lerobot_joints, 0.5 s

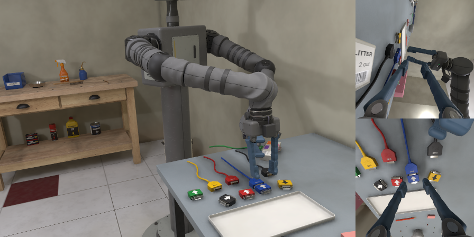R joints 83 29 -95 50 -120 89 -160, 717 -307 65, 11 -4 -99, 40 92 1, 47. L joints 70 6 -118 73 -49 -48 69, 633 -199 87, 64 -77 0, 0 0 100, 38. Camera 1143 -1040 492, -70 65 -29, 69 72 -6
{"right_j1.pos": 83.2, "right_j2.pos": 28.6, "right_j3.pos": -95.4, "right_j4.pos": 50.2, "right_j5.pos": -119.9, "right_j6.pos": 88.8, "right_j7.pos": -159.9, "right_grip.pos": 38, "left_j1.pos": 70.2, "left_j2.pos": 6.0, "left_j3.pos": -118.2, "left_j4.pos": 73.4, "left_j5.pos": -48.7, "left_j6.pos": -48.1, "left_j7.pos": 69.0, "left_grip.pos": 30}

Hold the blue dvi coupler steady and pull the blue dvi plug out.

{"right_j1.pos": 82.9, "right_j2.pos": 28.5, "right_j3.pos": -95.6, "right_j4.pos": 49.9, "right_j5.pos": -120.4, "right_j6.pos": 87.9, "right_j7.pos": -160.0, "right_grip.pos": 38, "left_j1.pos": 70.2, "left_j2.pos": 5.9, "left_j3.pos": -118.2, "left_j4.pos": 73.5, "left_j5.pos": -48.6, "left_j6.pos": -48.2, "left_j7.pos": 68.9, "left_grip.pos": 31}
